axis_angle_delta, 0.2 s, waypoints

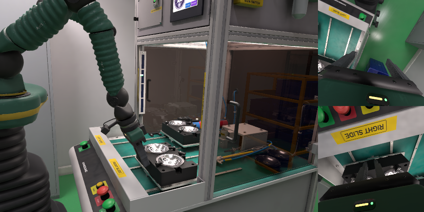R 449 -398 80, 37 -6 -93, 18 98 1, 24. L 569 159 317, 0 0 -100, 0 100 0, 110. Base. Camera 26 -1056 460, 58 79 -21, 81 -59 3

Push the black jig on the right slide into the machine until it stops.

right position: 11.9 -2.2 -0.1; rotation: -0.17 -0.99 -0.02 5.2; gripper: 2.4
left position: 0.3 0.0 -0.1; rotation: -0.37 0.93 0.00 0.1
base: 0.0 0.0 0.0
